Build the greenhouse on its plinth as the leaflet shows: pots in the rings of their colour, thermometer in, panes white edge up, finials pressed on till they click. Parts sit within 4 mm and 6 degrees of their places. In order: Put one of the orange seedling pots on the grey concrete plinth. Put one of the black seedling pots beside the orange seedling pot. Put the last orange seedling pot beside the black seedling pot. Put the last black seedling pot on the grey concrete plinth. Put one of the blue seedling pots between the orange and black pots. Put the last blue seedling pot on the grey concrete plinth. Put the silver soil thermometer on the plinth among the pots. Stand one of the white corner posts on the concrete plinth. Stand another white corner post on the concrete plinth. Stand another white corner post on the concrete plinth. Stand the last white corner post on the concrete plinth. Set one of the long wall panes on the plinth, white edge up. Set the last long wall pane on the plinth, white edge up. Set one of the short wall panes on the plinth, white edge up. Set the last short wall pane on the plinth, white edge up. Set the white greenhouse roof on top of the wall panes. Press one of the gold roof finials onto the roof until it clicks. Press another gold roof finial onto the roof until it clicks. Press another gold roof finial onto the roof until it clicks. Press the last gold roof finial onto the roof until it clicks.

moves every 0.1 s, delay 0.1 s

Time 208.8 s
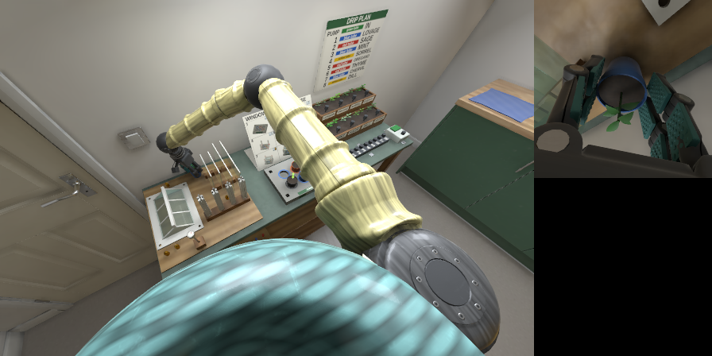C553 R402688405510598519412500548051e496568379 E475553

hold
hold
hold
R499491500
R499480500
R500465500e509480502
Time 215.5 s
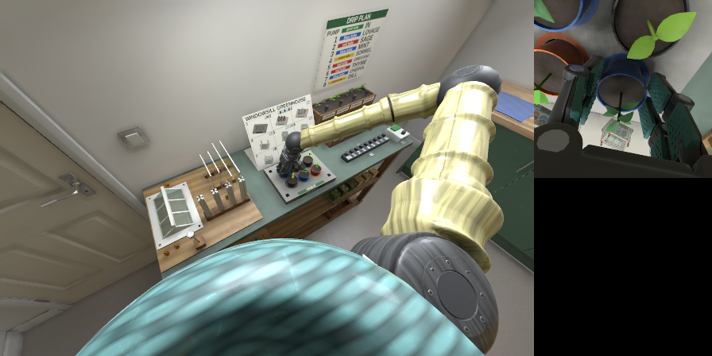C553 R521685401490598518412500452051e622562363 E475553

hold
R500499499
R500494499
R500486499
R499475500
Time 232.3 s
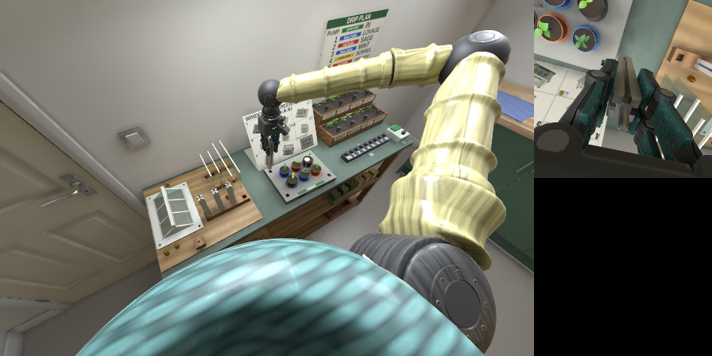C553 R505635395499600500413499451023e617547364 E475553

R542491534501501499500e528508482
R542492534
R542494534
R543496534
R543498534e517510487
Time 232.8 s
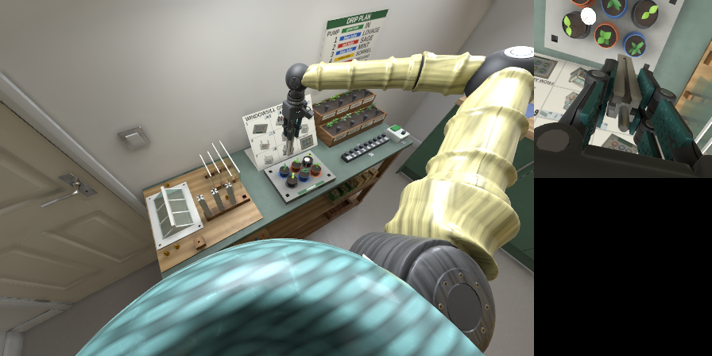C553 R528632414500600500413500452023e630551355 E475553

R543502534500501500500e516512488
R542507534e511511492
R540512533
R537519531
R533529526
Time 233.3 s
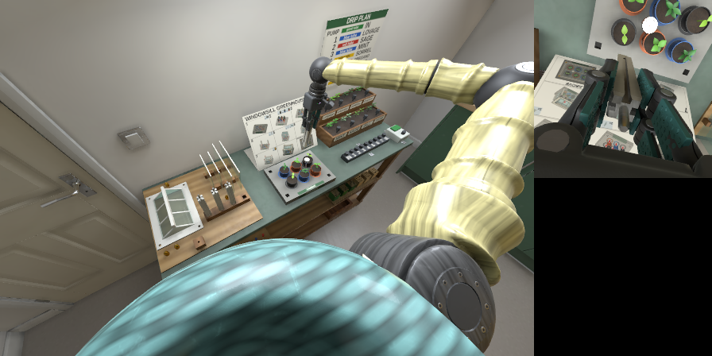C553 R550637432499600499412499452023e636557351 E475553

R527537521501500499500
R517539513
R508536506e496509505
R502525501e497508504
R499515499e499507502
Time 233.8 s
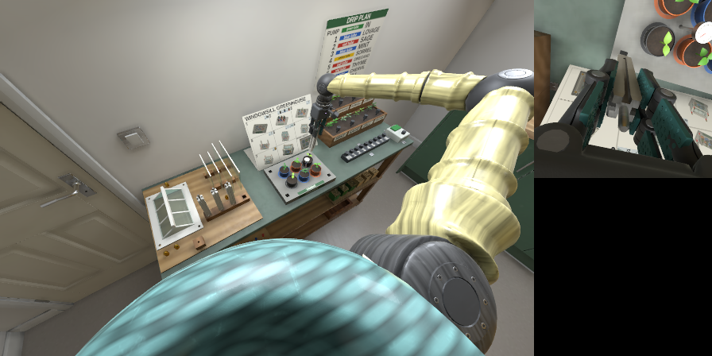C553 R559656438500600499412500452023e634561352 E475553

R497506499e498502502
Re499501501
hold
hold
R500504499
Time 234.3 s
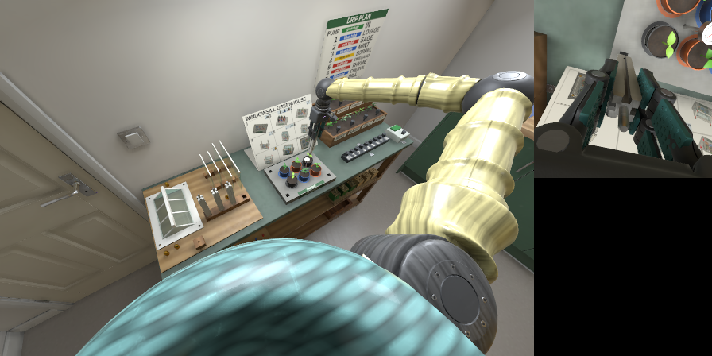C553 R559657438500600500412500452023e634561353 E475553

R500508498
R499509498
R499506499
R499503499
hold
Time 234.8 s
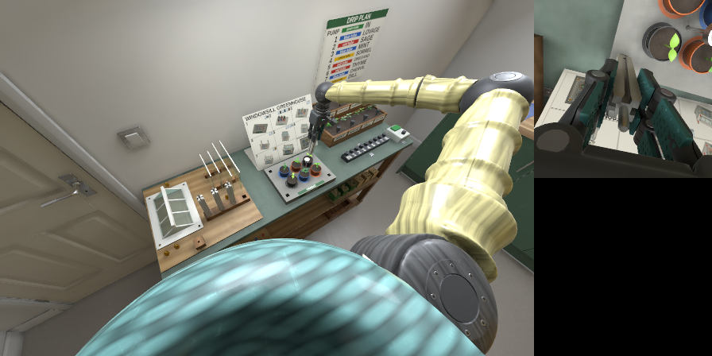C553 R559661438500600500412500452023e633562354 E475553

hold
hold
R499505499
R500510499
R500511500
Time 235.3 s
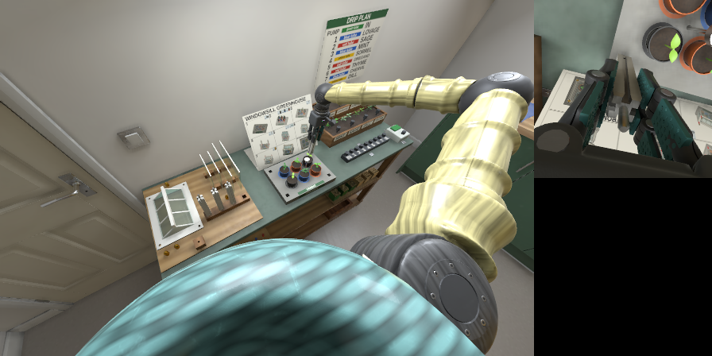C553 R559664438500600500412500452023e633563354 E475553

R499509500500500500514
R499505499
R500501499
R500499499
R499497499
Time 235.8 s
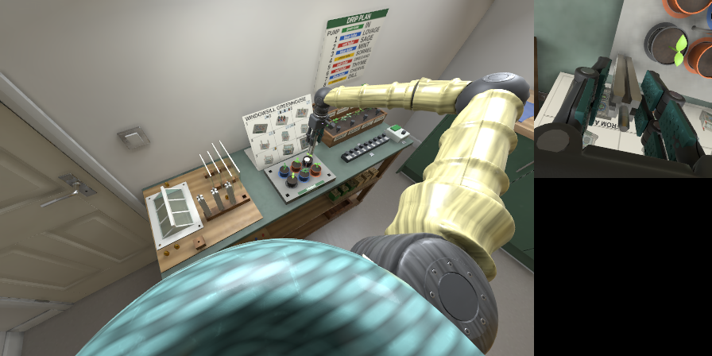C553 R559666438500600500412500452038e632563355 E475553

R499490499
R499480500
R499468500
R498461498e507495493
R493462494
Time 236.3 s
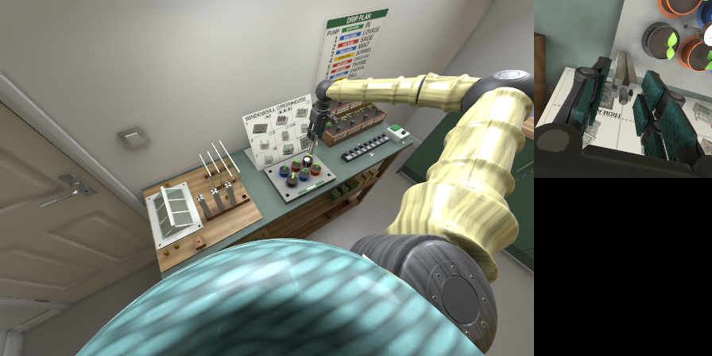C553 R558654438500600500412500452038e635561352 E475553

R486469489
R474476481
R464481472
R459485467e493492505
R456488466499500500504e490493508
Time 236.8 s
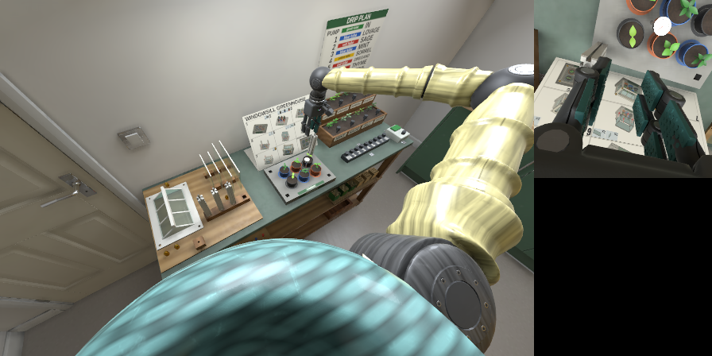C553 R544642427500600500412500452038e634556352 E475553

R455491466e488494510
R455493466
R456495466
R455495466
R454496465499499500500e478491516
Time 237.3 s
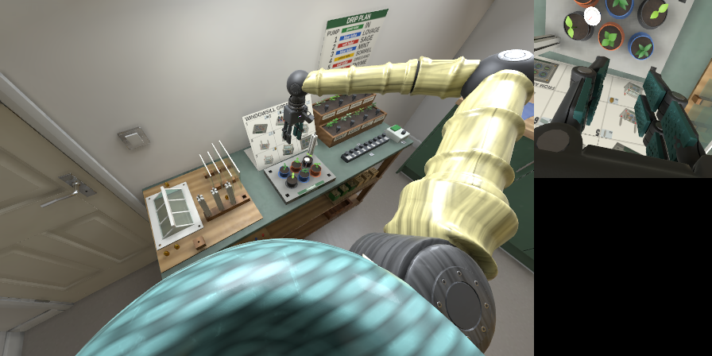C553 R521638408500600500412500452042e625551359 E475553

R455496466e475492517
R456497466e473490517
R456497466500499501500e470489517
R455498465e469489517
R455499465e464489518
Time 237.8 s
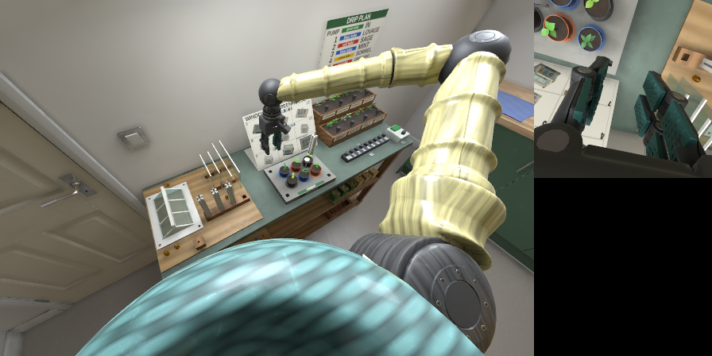C553 R497637390500600500413500451042e610545368 E475553

R455499466e461490518
R455500466e460490517
R456501466e456493517
R456502466e454493516
R456505466500499501500e452493514
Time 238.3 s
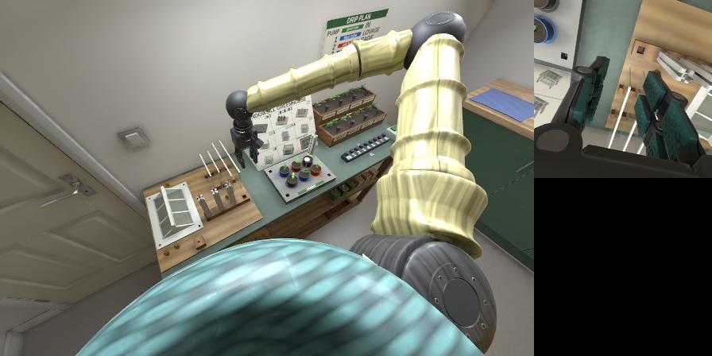C553 R474637372501600500413501451042e586540378 E475553

R458508467e452498513
R465511473e458502511
R473515480e464504508
R485516488e477506505
R493512495e489507503
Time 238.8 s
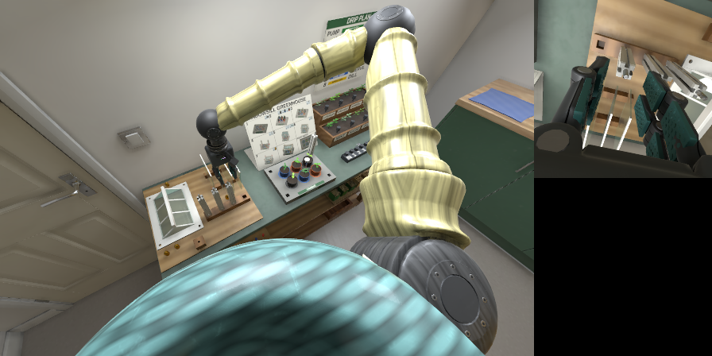C553 R458644359500600500413501450042e566540383 E475553

R498506499
hold
R500500500
hold
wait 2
R501500500
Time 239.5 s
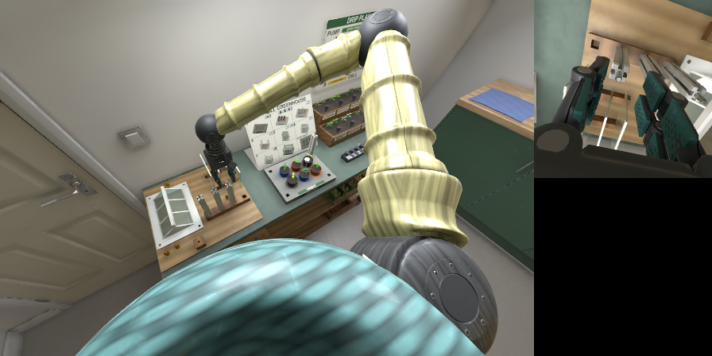C553 R457645359500600500413500450042e565541383 E475553

hold
hold
R500500500
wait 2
R500507500
R501516501
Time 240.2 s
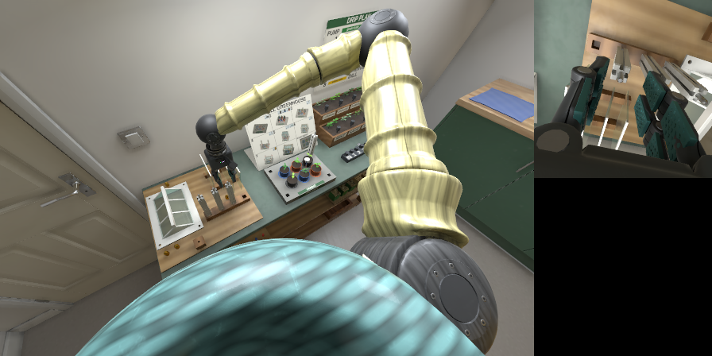C553 R457647359500600500413500450042e565542383 E475553

R501527502e493515504
R500534502500500499500e491519506
R501534500e492521506
R500528500
R501520500
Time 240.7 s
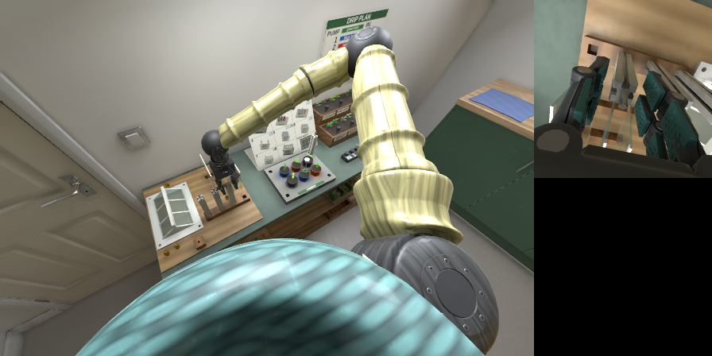C553 R458663360501600500413501450042e561551386 E475553

R500513499
R500506499
hold
R500499500500501500500
R499499500500501500472
